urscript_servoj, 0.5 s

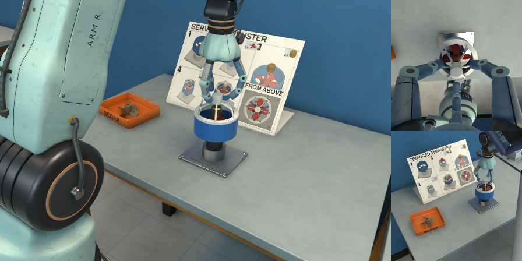R joints -22 9 102 -5 58 129, 410 165 196, 1 0 -100, -24 -97 0, 57, tips 0 -38 146, 31 18 147, -31 18 146. Torso joints 188. Base. Camera -88 -391 521, 53 68 -51, 80 -60 2
servoj([-0.3919, 0.1630, 1.7796, -0.0919, 1.0168, 2.2507])
rq_move(152)
set_thumb([0.000, -0.038, 0.146])
set_index([0.031, 0.018, 0.147])
set_middle([-0.031, 0.018, 0.146])
set_torso([0.188])
set_base([0.000, 0.000, 0.0000])

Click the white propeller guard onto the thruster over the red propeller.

servoj([-0.4090, -0.0027, 1.7637, -0.0809, 1.2033, 2.2490])
rq_move(95)
set_thumb([0.000, -0.053, 0.147])
set_index([0.046, 0.026, 0.147])
set_middle([-0.045, 0.026, 0.147])
